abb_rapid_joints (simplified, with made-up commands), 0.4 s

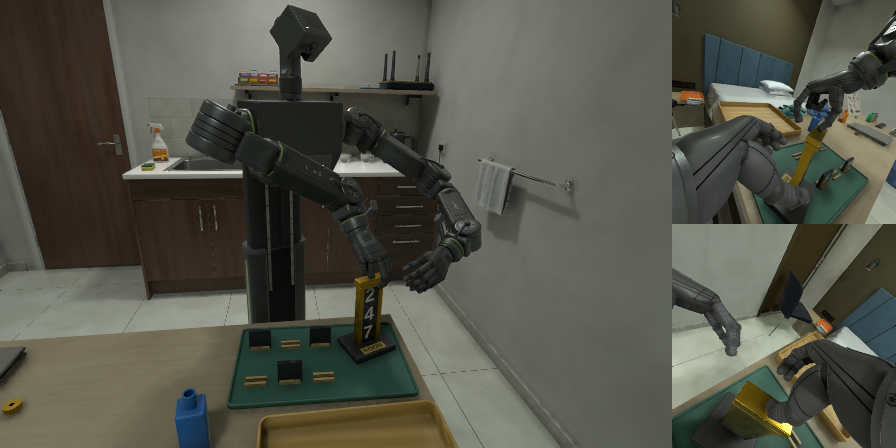R joints 97 21 -121 111 44 -61 116, 489 -9 211, -1 15 -99, 100 -4 -2, 33, tips 13 17 103, 20 62 105, 6 62 105, -8 33 55, -18 33 50. L joints 46 44 -67 78 -43 52 153, 480 97 189, -50 -69 -52, -77 63 -9, 60, tips 13 -3 104, 18 -75 106, 3 -75 105, -10 -76 102, -24 -78 91. Torso joints 844. Base. Camera 1041 -480 598, -79 51 -34, 54 84 2
T_ROB_R: MoveAbsJ [97.3,21.1,-121.2,111.1,44.2,-61.3,115.6], v10, fine, tool0;
T_ROB_R: g_MoveTo 33.2;
T_ROB_R: Set_thumb [12.8,16.5,102.7];
T_ROB_R: Set_index [20.0,62.2,104.8];
T_ROB_R: Set_middle [5.6,62.3,105.1];
T_ROB_R: Set_ring [-8.4,33.5,55.3];
T_ROB_R: Set_little [-17.6,32.6,49.9];
T_ROB_L: MoveAbsJ [46.5,44.2,-66.9,78.0,-43.4,52.5,152.7], v10, fine, tool0;
T_ROB_L: g_MoveTo 59.8;
T_ROB_L: Set_thumb [12.7,-2.9,104.3];
T_ROB_L: Set_index [17.5,-75.4,105.6];
T_ROB_L: Set_middle [3.4,-75.3,105.3];
T_ROB_L: Set_ring [-10.5,-76.1,102.1];
T_ROB_L: Set_little [-23.7,-77.8,90.8];
Set_torso [844.2];
Set_base [0.0,0.0,0.0];

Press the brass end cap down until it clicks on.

T_ROB_R: MoveAbsJ [96.6,20.8,-121.5,111.6,41.9,-62.7,117.0], v10, fine, tool0;
T_ROB_R: g_MoveTo 34.2;
T_ROB_R: Set_thumb [12.8,15.5,105.7];
T_ROB_R: Set_index [19.9,62.0,104.9];
T_ROB_R: Set_middle [5.6,62.4,105.1];
T_ROB_R: Set_ring [-8.4,33.4,55.4];
T_ROB_R: Set_little [-18.0,32.5,49.3];
T_ROB_L: MoveAbsJ [46.8,44.2,-66.9,77.9,-43.4,52.7,153.0], v10, fine, tool0;
T_ROB_L: g_MoveTo 59.7;
T_ROB_L: Set_thumb [12.8,-2.6,104.1];
T_ROB_L: Set_index [17.6,-75.2,105.7];
T_ROB_L: Set_middle [3.4,-75.2,105.3];
T_ROB_L: Set_ring [-10.5,-76.0,102.1];
T_ROB_L: Set_little [-23.6,-77.7,91.1];
Set_torso [842.3];
Set_base [0.0,0.1,0.0];
